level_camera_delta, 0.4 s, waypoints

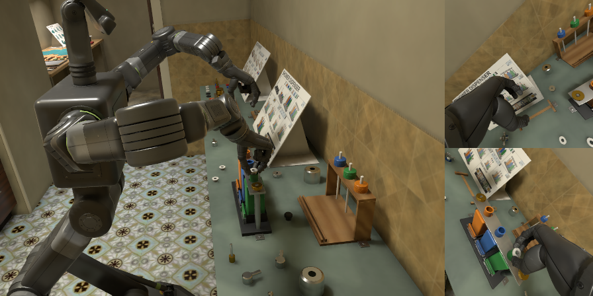R 53 478 852, -1 100 0, 82 1 57, 16, tips 15 31 124, 24 62 125, 6 62 125, -10 42 56, -22 42 51. L 48 397 1171, 0 100 0, -100 0 -7, 47, tips 15 -16 124, 24 -78 126, 6 -77 126, -10 -40 66, -22 -39 60. Base. Camera 1470, -3 43 90, 100 7 0

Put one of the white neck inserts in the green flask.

R500502500501500499485t500501500i500500501m500500501r500500500l500500500 L500500500500500500499t500500500i500500500m500500500r500500499l501500499 B500500501
